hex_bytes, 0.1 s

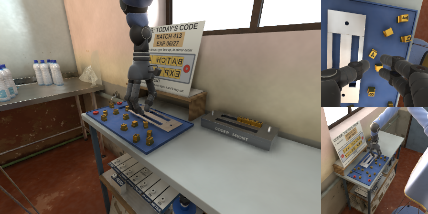R -73 230 580, -2 100 -9, -65 -8 -75, 18, tips 0 -21 176, 15 20 178, -15 20 178. Base. Camera 320, -1 36 93, 100 2 0

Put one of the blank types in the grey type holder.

79F81384180681966EE1A800800800800800800800800800800800800
